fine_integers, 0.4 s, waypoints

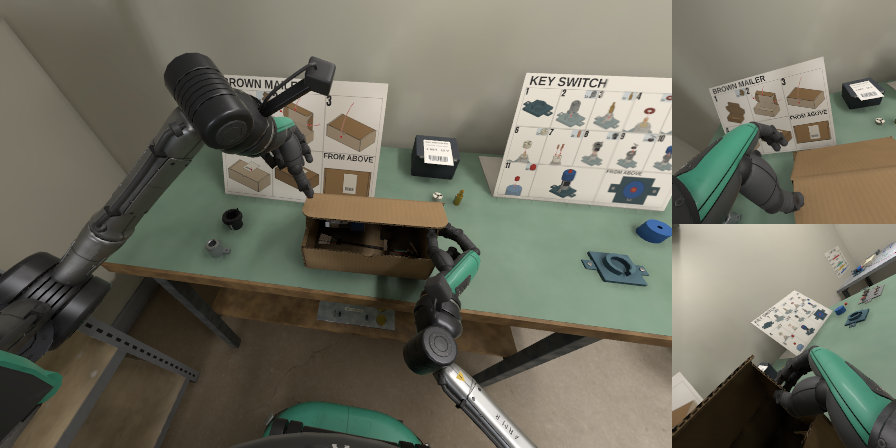R 461 -124 920, 93 32 -17, 34 -93 13, 0, tips 15 41 124, 24 56 125, 6 54 125, -10 43 56, -22 42 51. L 472 121 1026, 12 -30 -94, -95 -30 -2, 70, tips 15 -4 124, 24 -89 125, 7 -90 125, -10 -41 66, -21 -39 59. Base. Head 9 43. Camera 127 12 1309, 64 11 -76, 15 -99 -2
46090,-12447,91974,-22528,-5314,-19346,0,1542,4051,12418,2424,5570,12532,584,5365,12481,-1020,4271,5556,-2188,4150,5073,47173,12068,102553,23672,-17359,4203,7009,1478,-435,12439,2372,-8934,12512,656,-8954,12528,-1011,-4060,6591,-2108,-3945,5922,0,0,0,1486,7588

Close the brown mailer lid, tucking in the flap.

46153,-12368,91718,-22582,-5387,-19246,50,1272,5350,11919,2142,4500,12073,569,5048,12350,-1056,4219,5607,-2119,4068,5155,45927,-846,103624,21428,-20451,-2269,6974,1484,-410,12444,2370,-8945,12512,654,-8964,12530,-1016,-4062,6536,-2077,-3943,5922,0,15,0,1465,7589
